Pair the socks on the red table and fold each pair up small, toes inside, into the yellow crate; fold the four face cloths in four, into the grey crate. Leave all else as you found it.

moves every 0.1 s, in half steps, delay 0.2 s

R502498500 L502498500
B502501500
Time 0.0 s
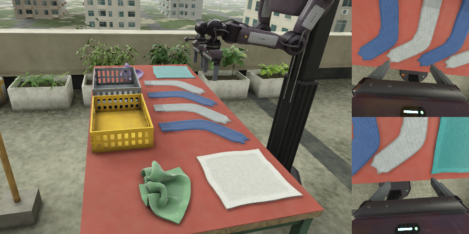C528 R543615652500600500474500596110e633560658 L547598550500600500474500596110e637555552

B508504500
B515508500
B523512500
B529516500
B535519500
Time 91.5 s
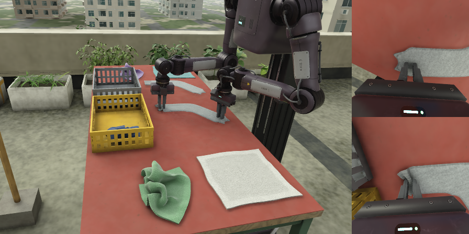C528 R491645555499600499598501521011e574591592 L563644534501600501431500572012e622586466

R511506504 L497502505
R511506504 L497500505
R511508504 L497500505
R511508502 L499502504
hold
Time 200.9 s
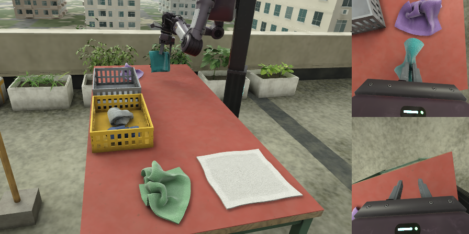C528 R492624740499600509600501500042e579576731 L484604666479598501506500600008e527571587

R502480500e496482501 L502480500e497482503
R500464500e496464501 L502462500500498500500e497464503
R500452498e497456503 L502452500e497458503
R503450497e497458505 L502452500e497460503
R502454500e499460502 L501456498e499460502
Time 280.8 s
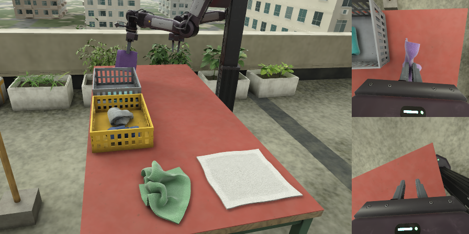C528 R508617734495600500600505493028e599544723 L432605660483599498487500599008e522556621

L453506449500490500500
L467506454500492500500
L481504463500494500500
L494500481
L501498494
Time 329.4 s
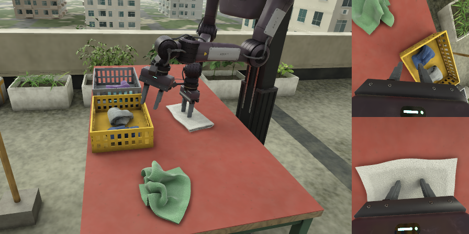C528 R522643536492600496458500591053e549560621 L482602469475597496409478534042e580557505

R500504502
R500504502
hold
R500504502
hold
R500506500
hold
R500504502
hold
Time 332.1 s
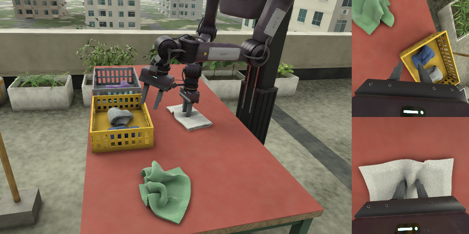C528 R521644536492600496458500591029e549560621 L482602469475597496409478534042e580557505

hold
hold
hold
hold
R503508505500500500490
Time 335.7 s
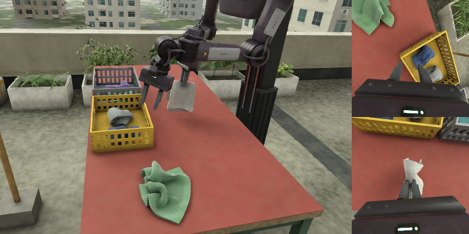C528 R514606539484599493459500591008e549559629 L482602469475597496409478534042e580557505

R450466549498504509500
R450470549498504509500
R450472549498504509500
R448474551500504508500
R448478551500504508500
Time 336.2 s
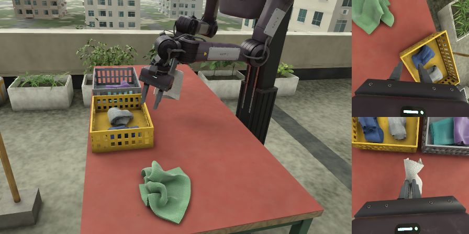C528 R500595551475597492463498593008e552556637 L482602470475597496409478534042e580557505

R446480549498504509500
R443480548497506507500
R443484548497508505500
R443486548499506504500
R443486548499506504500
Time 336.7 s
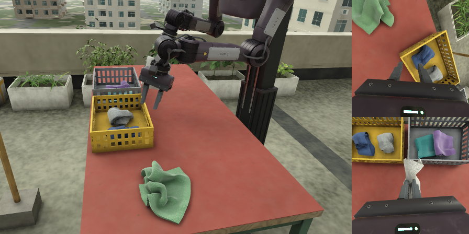C528 R484589565469595491466498594008e561556636 L482602470475597496409478534042e580557505

R441486548499508504500
R441488548499508504500
R441490546497506503500
R440494543497506503500
R437496539500506502500
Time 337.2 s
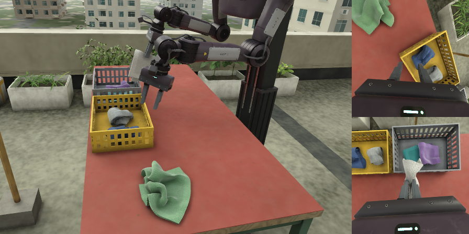C528 R468586579465593491472499596008e565559622 L482602470475597496409478534042e580557505

R435498538502504500500
R434502536501502498500
R433506532501502496500
R435508529501502496500
R434512527503500495500
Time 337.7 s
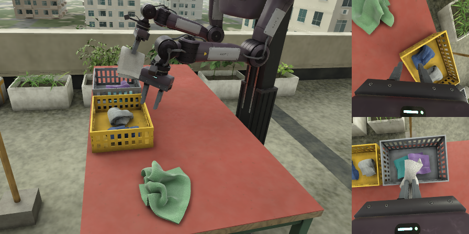C528 R450586590466593491475500597008e554561609 L482602470475597496409478534042e580557505

R436520525506500492500
R441526522509502488500
R460528513509502488500
R479526509510502490500
R495514503
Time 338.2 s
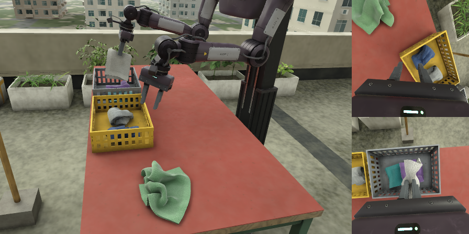C528 R431592597474596496475498597008e534558608 L482602470475597496409478534042e580557505

hold
hold
hold
hold
hold
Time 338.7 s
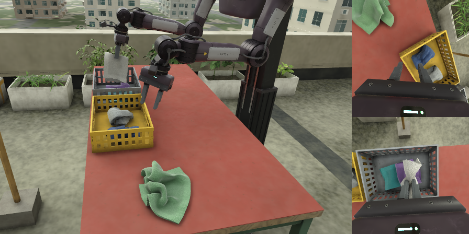C528 R428595598479598500476495597008e529557610 L482602470475597496409478534042e580557505

R504498499
hold
hold
hold
hold
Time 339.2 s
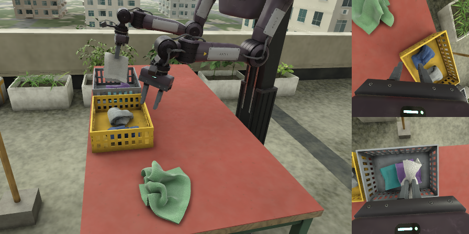C528 R428595598478598500476495597008e529557610 L482602470475597496409478534042e580557505

hold
hold
hold
hold
hold
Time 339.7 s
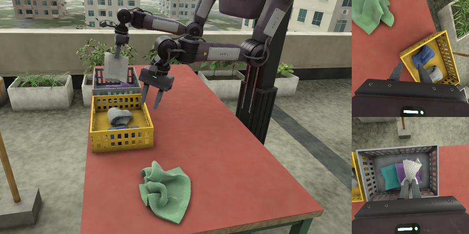C528 R428595598478598500476495597008e529557610 L482602470475597496409478534042e580557505

hold
hold
hold
hold
hold
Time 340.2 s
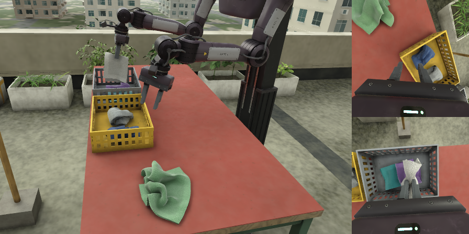C528 R428595598478598500476495597008e529557610 L482602470475597496409478534042e580557505

hold
hold
hold
hold
hold
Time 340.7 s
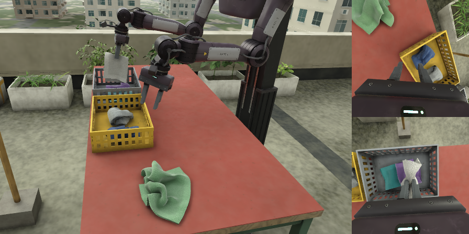C528 R428595598478598500476495597008e529557610 L482602470475597496409478534042e580557505

hold
hold
hold
hold
hold
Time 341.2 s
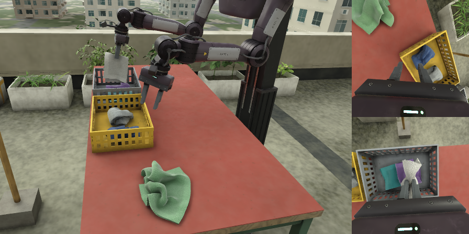C528 R428595598478598500476495597008e529557610 L482602470475597496409478534042e580557505

hold
hold
hold
hold
hold
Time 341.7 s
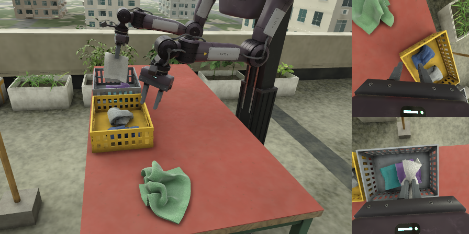C528 R428595598478598500476495597008e529557610 L482602470475597496409478534042e580557505

R500500508
R498502517500502498500
R495506524499502494500
R494514526500500492500
R495522515500500492500
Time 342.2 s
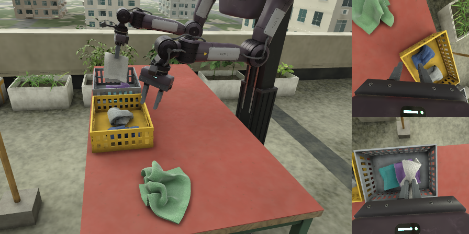C528 R428596600480598499476496597008e528557610 L482602470475597496409478534042e580557505

R500528502500502492500
R507528486503502493500
R511522475505500497500
R513518468506500501500
R513516466507500503500
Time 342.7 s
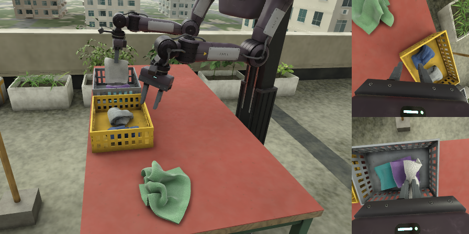C528 R427603601487599500476497597008e524555610 L482602470475597496409478534042e580557505

R513514466507500503500
R513514466507500503500
R511516469507502503500
R511516469507502503500
R511518469507500503500
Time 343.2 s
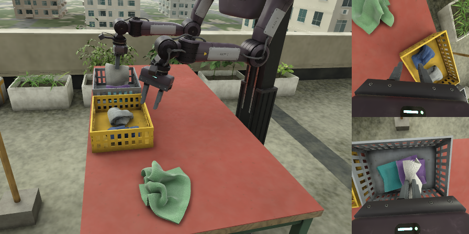C528 R430608592486599506476490597008e525555612 L482602470475597496409478534042e580557505

R512518471509500502500
R510518471509500502500
R510520471507500503500
R512522471507500503500
R512522471506500501500
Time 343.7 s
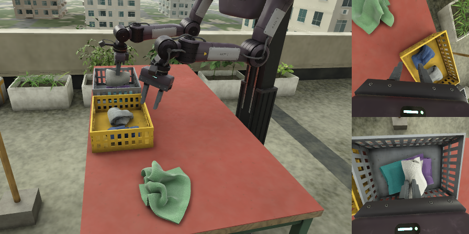C528 R432614584484598513477483596008e524555613 L482602470475597496409478534042e580557505

R510520473506500501500
R510520471507500503500
R510522473507500503500
R510522473505498503500
R510522473504498501500
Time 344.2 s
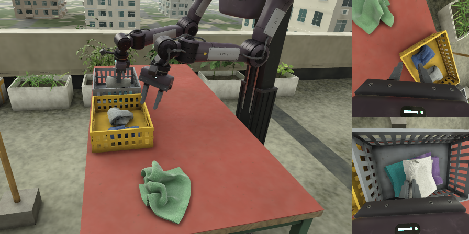C528 R434620576483597519477478595008e521554611 L482602470475597496409478534042e580557505

R510522473506500501500
R510522471507500503500
R510520471
R509514477504500501500
R509510484
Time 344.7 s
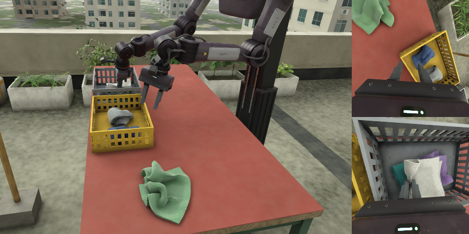C528 R436628568481595524477472593008e518552607 L482602470475597496409478534042e580557505

hold
R504500499
hold
hold
hold
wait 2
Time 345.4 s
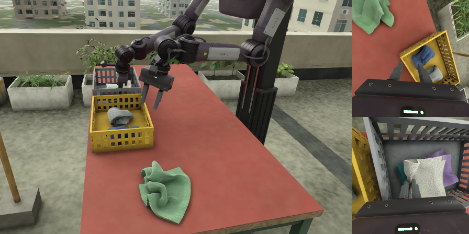C528 R437630565481595525477471593008e517551603 L482602470475597496409478534042e580557505

R504498501
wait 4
R502498501500500500507
R502500500
R501500498500500500517
R503500497
R504498493
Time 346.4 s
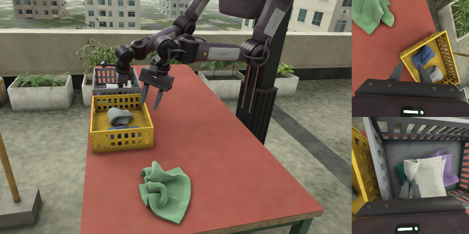C528 R437630565481595525477471593008e517551603 L482602470475597496409478534042e580557505

R508484482494500499500
R510468473487498499519
R510458479485498497500
R507452488485500499505
R509448494485500499500
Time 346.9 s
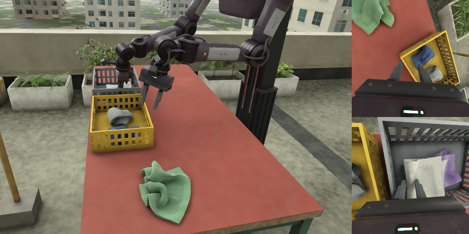C528 R438626560482597519476477594027e519552603 L482602469475597496409478534042e580557505

R511448495487500499500
R513450495487500499500
R517454494487502499504
R519462494490510500500
R519472496492520500500
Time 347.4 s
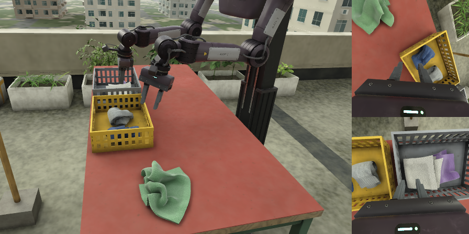C528 R441612558483598506476490597032e526555605 L482602470475597496409478534042e580557505

R521480495491526498500
R523482493489530498503
R527482492490530500500
R531482491492528500500
R533484490491528498500
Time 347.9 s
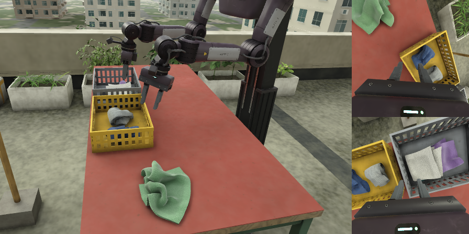C528 R446606556484599500495499600036e531557605 L482602470475597496409478534042e580557505

R533486490491528498500
R529488493494524499500
R523492495496516499503
R512496497498508499500
hold
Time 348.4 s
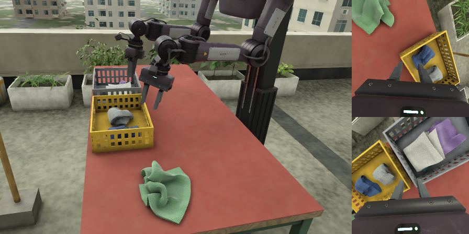C528 R454602554485599496522507597036e537559606 L482602470475597496409478534042e580557505

hold
hold
hold
hold
R509498496498506500500
R516500490498514499500
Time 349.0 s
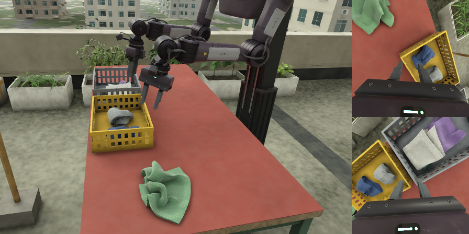C528 R455602553485599496525507597039e537559606 L482602469475597496409478534042e580557505

R523502482495524497500
R530500479495530495500
R533500476495530495500
R533502476493532496500
R533502476493532496500
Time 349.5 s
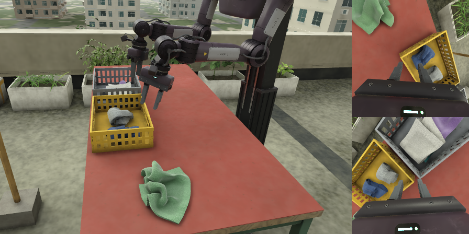C528 R460602549487599495543510590039e538559606 L482602470475597496409478534042e580557505

R533500474493530496500
R531500476493530496500
R531502476495532495500
R531502476495532495500
R531502476493532496500
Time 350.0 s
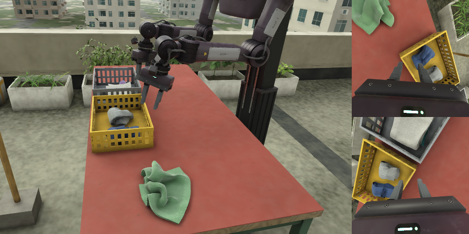C528 R469603542489599492568513572039e540559604 L482602469475597496409478534042e580557505

R531502476493532496500
R533500476493530496503
R531500476493530496500
R531502476495532495500
R531502476494532493500
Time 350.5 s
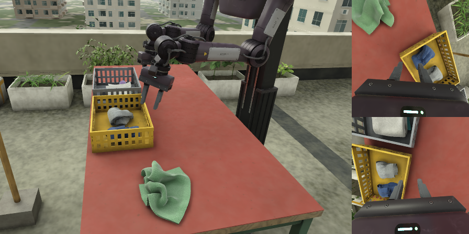C528 R477604535491599489587513547039e542559602 L482602469475597496409478534042e580557505

R530500477493530496500
R524500480495524497500
R520500487495516497500
R511498493498508499500
hold
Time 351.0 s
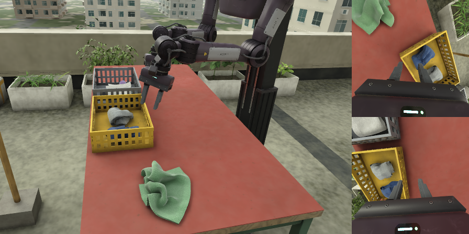C528 R484605529492599486597511522042e545559599 L482602469475597496409478534042e580557505

hold
hold
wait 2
R501498504
hold
hold
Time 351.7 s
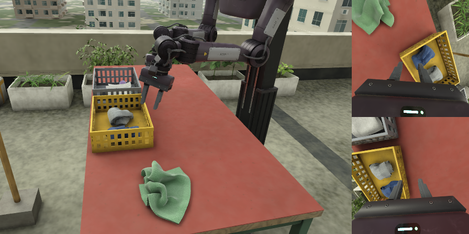C528 R485605528492599486598510519042e545559598 L482602469475597496409478534042e580557505

hold
B501502500
B502509502
B505519504
R503500495 B508530506
B510539508
